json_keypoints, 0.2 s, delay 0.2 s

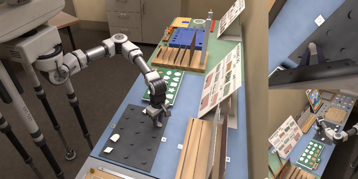R 701 85 23, 0 -1 -100, -50 -87 0, 23. Base. Camera 896 -564 786, -33 70 -63, 93 37 -8
{"arm": {"points": [701.2, 85.7, 142.8, 712.2, 103.7, 22.7, 690.7, 66.4, 22.9]}, "base": [0.0, 0.0, 0.000]}

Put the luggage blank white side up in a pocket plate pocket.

{"arm": {"points": [700.8, 86.6, 158.7, 706.0, 94.6, 38.7, 695.9, 77.4, 38.8]}, "base": [-0.1, 0.0, 0.000]}
